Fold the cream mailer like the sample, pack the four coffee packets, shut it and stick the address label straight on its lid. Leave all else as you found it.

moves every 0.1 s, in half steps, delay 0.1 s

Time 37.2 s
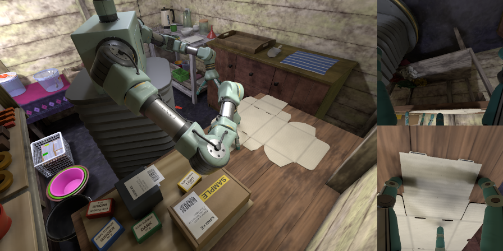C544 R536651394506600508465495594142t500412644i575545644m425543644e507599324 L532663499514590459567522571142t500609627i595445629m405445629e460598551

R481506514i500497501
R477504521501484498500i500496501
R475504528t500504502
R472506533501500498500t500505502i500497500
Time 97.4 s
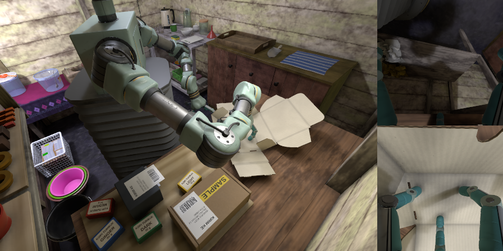C544 R547650384501600501544499590083t500450646i543525646m457525647e512586322 L514672447535590474516522596142t500609628i595446629m406446630e483603530

L503434482
Rt500499501 L504438470e538470480
L503442460m497498497
L502454451
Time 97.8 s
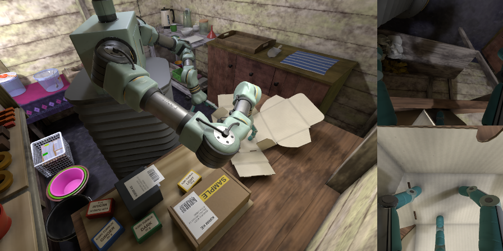C544 R547650384501600501544498590083t500450647i543525647m457524647e512586322 L515663444535590474516522596142t500609628i595446629m407447631e489598528

L501466454m496497496
Rm500501500 L501486481m495496495
L496506516m494495494
Ri495505500 L492528542m495495494
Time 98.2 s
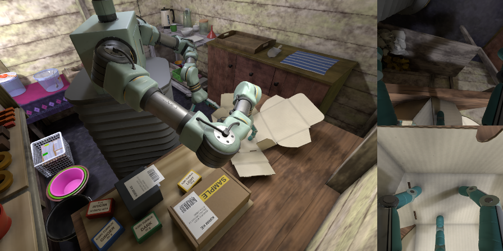C544 R547650384501600501544499590083t500450647i543525647m457525647e512586322 L515658439535590474515522596142t500609628i595446629m406447631e492598524

L481540549m497496495
L459536537
L440524522
L444512508m499500499
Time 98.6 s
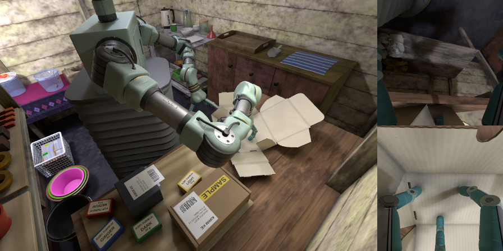C544 R547650384500600501544499590083t500450647i543525646m457525646e512586322 L512663446535590474516522596142t500609628i595446629m405444629e485600530

Lm499500500
Ri494504501 Lm499501500
Rt500498500
Lm501501501
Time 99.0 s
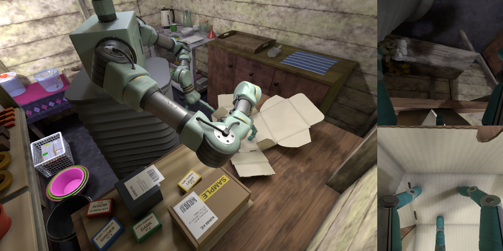C544 R547650384500600501544499590083t500450647i543525646m457525646e512586322 L506664446535590474516522596142t500609628i595446629m404445629e483602531

hold
L492476500
Rm499500500 L477438501498500501500
L471406502492494509500
L481396506485486519500
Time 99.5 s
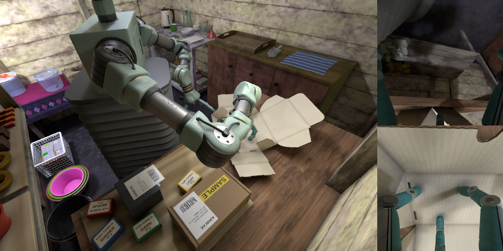C544 R547650384501600501544499590083t500450647i543525646m457525646e512586322 L504660446535590474516522596142t500609628i595446629m405445629e484600532

L495402510479478529500
Ri494503501m500501501 L507410510475474535500
L512412513471472536500
L514414512471472536500
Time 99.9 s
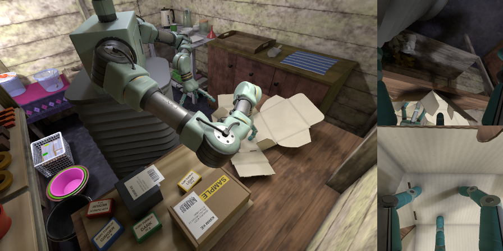C544 R547650384500600501544499590083t500450646i543525646m457525646e512586322 L503645448525591467501534594142t500609628i595446629m405445629e486589538

L514414512471472536500
L514416512471472536500
L521420508469472536500
Rm499501501 L530428502469472536500
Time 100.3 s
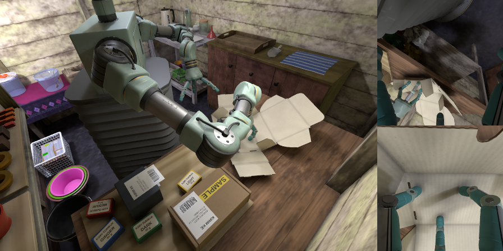C544 R547650384501600501544499590083t500450646i543525646m457525646e512586322 L505632450514589456479546586142t500609628i595446629m405445629e483578545

L543440489469472536500
L557454475470470534500
L569466465470470534500
L577474458470468532500
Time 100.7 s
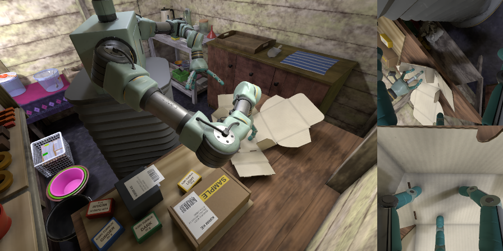C544 R547650384501600501544499590083t500450646i543525646m457525647e512586322 L511622448506582443457554572142t500609628i595446629m405445629e483575546

L581478455470468532500
L582478453470468532500
L582478453470468532500
L582480453470468532500
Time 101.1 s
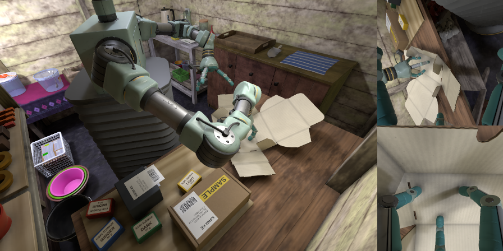C544 R547650384501600501544499590083t500450646i543525646m457525647e512586322 L524618441503572431436555554142t500609628i595446629m405445629e487578541

L582480453470468532500
L582480453470468532500
Rt500499501m499502501 L579490451474472531500
L578510448477478528500
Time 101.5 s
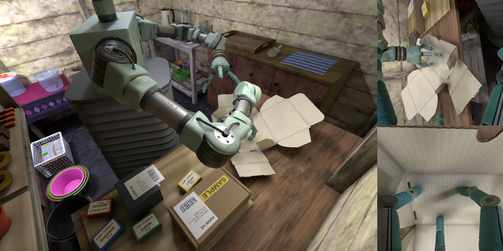C544 R547650384501600501544499590083t500450646i543525646m457525647e512586322 L537615434504560420419549533142t500609628i595446629m405445629e492582535

L575540444482488522500
L574574439488500516500
L559580447495508510500
Rt500499500 L537560462
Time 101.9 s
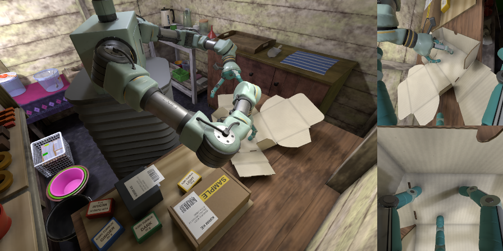C544 R547650384501600501544499590083t500450647i543525646m457525647e512586322 L549621425502553415412541524142t500609628i595446629m405445629e498590521

Rm499502500
hold
hold
Ri494502501
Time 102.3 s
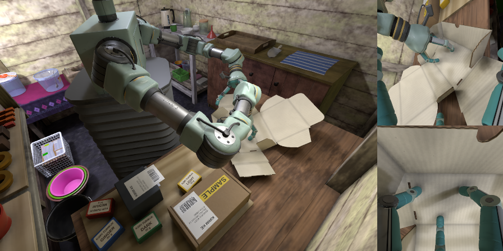C544 R547650384501600501544499590083t500450647i543525646m457525647e512586322 L552627422498553415412540526142t500609628i595446629m405445629e499592517

L499504498501500502500
L502524487500504508500
L507546475500506515500
L510560470500508521500
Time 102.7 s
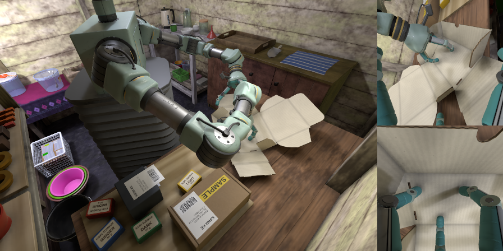C544 R547650384501600501545499590083t500450647i543525646m457525646e512586322 L552629421497553415412538527142t500609628i595446629m405445629e500593514

L511558467501508523500
Rm498501501 L507542467500510515500
L500526465499512504500
L487510470500508492500
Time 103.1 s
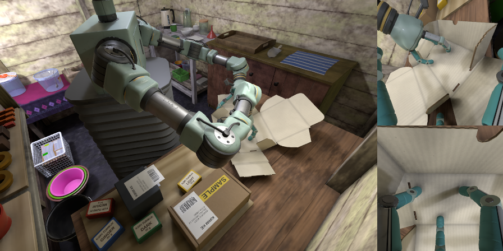C544 R547650384500600501545499590083t500450647i543525647m457525646e512586322 L553637416487552415410529531142t500609628i595446629m405445629e503596503

L473504481499502484500
L464504490499498477500
L458506494499496475500
L458508494499494475500
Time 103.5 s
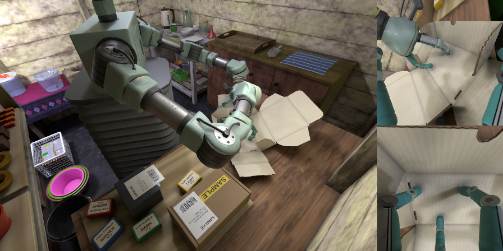C544 R547650384501600501544499590083t500450647i543525647m457525647e512586322 L550639413490553415413537533142t500609628i595446629m404445628e500599507

L460510491499492477500e475516541
L473508485499484484500m503501502
L487504479500478492500
L507500481500480500500m503502503
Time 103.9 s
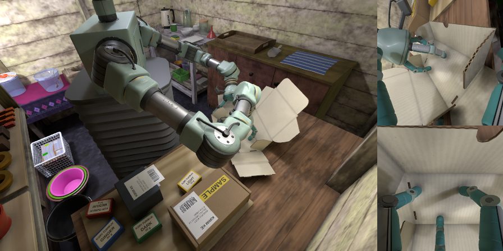C544 R547650384501600501544499590083t500450646i543525647m457525647e512586322 L545640412501553415416547528142t500609628i595446629m404444628e496601513

L521498487498488509500t500496503i496502503m500501501
L524498497t500498501i497501502m503502503
Rm498502501 L520500504498500509500t500496502i495503504m506504506
L512500507500500506500
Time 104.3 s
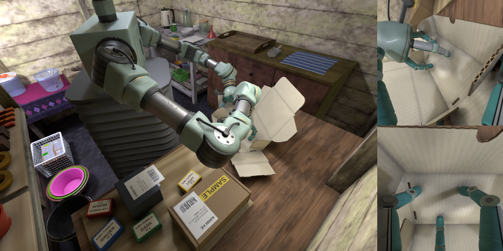C544 R547650384501600501544499590083t500450646i543525647m457525647e512586322 L548640410506553415413545522142t500607629i592447631m405445629e497600511

L507500508t500496503i496503504m506504505
L502498508t500495503i496502503
Ri494502501m498502500 L498496509t500495504i495502504
Rt500499501 L497494509t500494504i495503503m503502502
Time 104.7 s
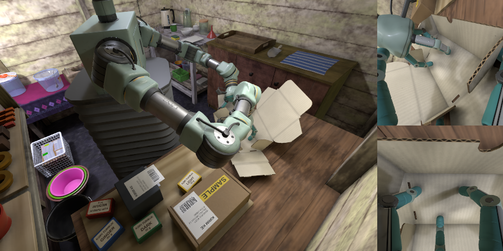C544 R547650384501600501544499590083t500450647i543525647m457525647e512586322 L549641411505553415412543522142t500604631i588450635m410448633e497600512

L496494507t500494504i494503504m504503503
L497494505t500491506i491505504m508505505
hold
Li494503502m508504504
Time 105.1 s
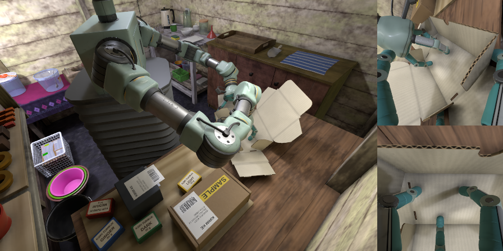C544 R547650384500600501544499590083t500450647i543525647m457525646e512586322 L548640413505553415412543521142t500598635i579454640m413450635e497600513

Ri494501501 Lt500493504i496502502m508504504
Lt500492505i497502502m508504505
Lm507504504
Rt500499500 Lt500489507i495503504m510506507
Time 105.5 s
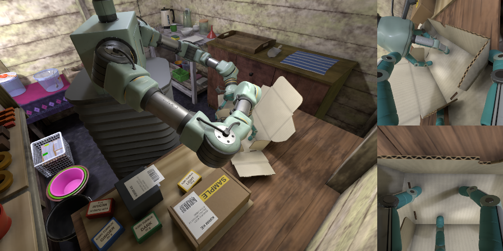C544 R547650384500600501544499590083t500450647i543525647m457525646e512586322 L548640413505553415412543522142t500596637i574457642m416452636e497600513

Rm498502501 Lt501491506i498501502m507505506
Lt501493504i501499500m505504504
Lt501495503i503498498m504503503
Lt500496502i505497498
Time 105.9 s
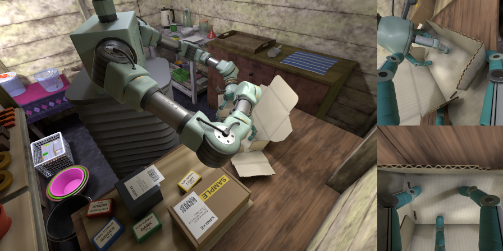C544 R547650384501600501544499590083t500450647i543525647m457524647e512586322 L548640414505554416412542522142t500594639i573458644m417452638e497599513

L501498489t500497502i504498498m504502503
L500496487498500501500t500498501i504498498m502501501
Ri494502501 L499494490t500494503i498502501m507503504
Rm498503500 Lt500490505i492505504m512506506
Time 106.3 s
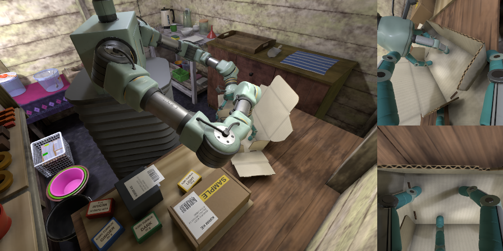C544 R547650384501600501544499590083t500450647i543525647m457524647e512586322 L548640413505554416412542522142t500595639i578455642m415452637e497599513

L498494494t500488506i489506505m515507508
hold
Rm498503501 Lt500487506i492504503m516508508
Lt500487506i494503503m515507508
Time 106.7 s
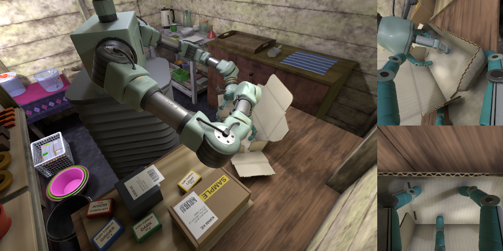C544 R547650384500600501544499590083t500450647i543525647m457524646e512586322 L548639413505554416412542522142t500592641i568461646m419454640e497599513

Li495503502
hold
Rt500500501
hold
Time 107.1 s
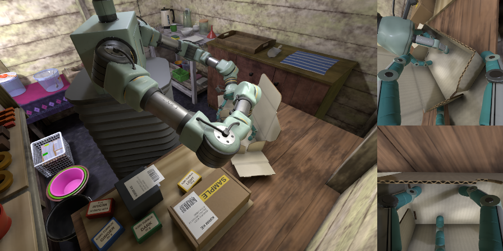C544 R547650384501600501544499590083t500450647i543525647m457524647e512586322 L548639414505554416412542522142t500590642i562464648m421455641e497599513

Rm497504500
Lt500492504i503499500m509505505
Rm497504501 Lt500494503i506497499m507504504
R495514497t500501500i496501501m500501501 Lt500495502i508496497m504503502
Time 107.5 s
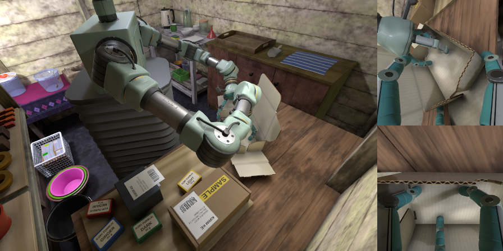C544 R547650384500600501544499590084t500450647i543525647m456526647e512586322 L548639414505554416412542522142t500590642i564463648m421455642e497599513

R496480499i497500500m501500500 L499496490t500496502i507496497m504502502
R496438499t500505499i493497499m506496499 L500498494i506497498m503501502
R497400497t500509498i488493498m513492498 L499498496i504498498m503501502
R494376487t500511498i487491498m514491498 L495498506i501499500m504503503
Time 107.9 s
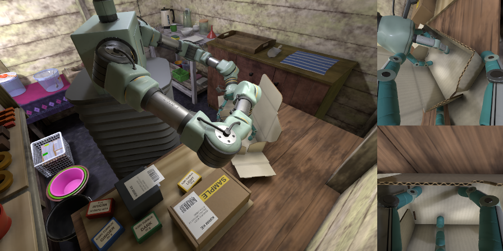C544 R547647383500600500545499589077t500453647i539524646m459524646e513582321 L549639412504553415412542522142t500590642i572459646m421453641e497599513

R489388464500502500500t500505499i494496499m507496499 Lt500493503i496502502m507506504
R487406435500504500500t500498501i504502501m497502501 Lt500491503i492505503m511509505
R489432399502506501500t500487502i515508502m486508502 Lt500491503i491505503m512510506
R490450374502506501500t500496501i507504501m494504501e432472418 L498498501t500489505i491505504m513511507
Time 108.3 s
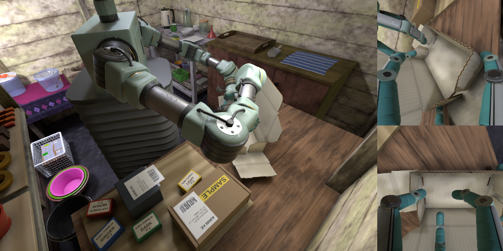C544 R546630377501600500546499589063t500458646i533519646m466520646e511571313 L548639413504553415412542522142t500588643i568461647m423453642e497599514

R491464359502508501500t500491500i510506500m490505500
R493474358502508501500t500497500i504502500m496502500 Lm511512506
R499482365502508501500t500489500i511506500m490506500
R504488372502506501500t500497500i503502500m497502500 Lt501492503i502499499m507510505
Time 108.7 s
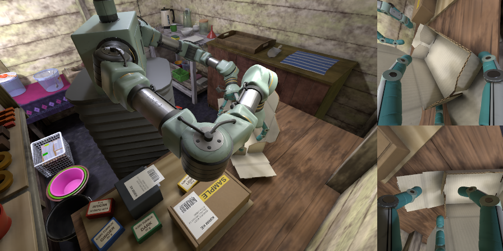C544 R545624356500600502550498587085t500449647i543525646m456525647e497568300 L548639413504553415412542522142t500587644i561465651m424454643e497599514

R510492378501506502500t500491500i509505500m492505500 Lt501494502i505497497m504508503
R512496380501506502500t500497500i503502500m497502500 Lt501495502i507496497m503508503
R515498381501506502500t500489500i510505500m490505500 Lt501496501i507496497m503506502
R515498383502506501500t500497500i502501500m497501500 Lt501497501i506496498m503505502
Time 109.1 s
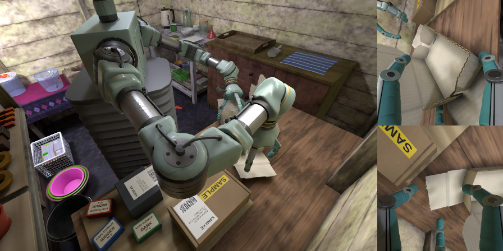C544 R547623336499600504553498585101t500441647i551529647m449529647e489565293 L548639413504553415412542522142t500587644i566462648m423454642e497600514

R515498383502506499500t500490500i508505500m491505500 Li504497498m503504502
R515500383502508499500t500499500i502501500m498501500 Lt500497501i503498498
R518508392t500491500i509505500m492505500 Li502499499m503504502
R520520406500506500500t500499500i502501500m499501500 Li502499499m503503502
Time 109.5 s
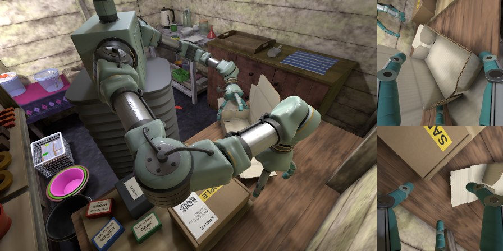C544 R550624318499600505556496583116t500434647i557533647m442533647e484564290 L548639413504553415412542522142t500588643i571459646m422454642e497600514

R523546437501506502500t500490500i508505500m492505500
R528566462t500498500i502501500m498501500 Lt500494503i497502502m506506504
R533584484500504500500t500490499i509505499m491505499 Lt500491504i492505504m511509506
R535592492500504500500t500498499i502501499m498501499 Lt500490504i490506504m512511507
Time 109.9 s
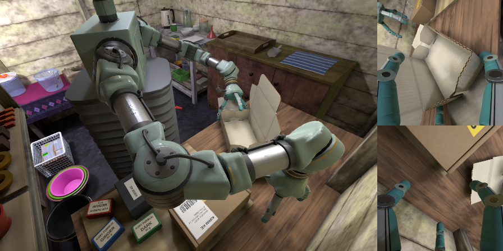C544 R554631307498600506558496581131t500426647i564537647m436537647e486568292 L548639413504553415412542522142t500588643i571459646m422454642e497600514

R534596494t500493499i509505498m491505498 Lt500490504i491505503m513511507
R532592495500504500500t500493498i507504498m493504498 Lt500490504
R522568498 Lm511511506
Rt500496499 Lt500493503i502499500m508510505
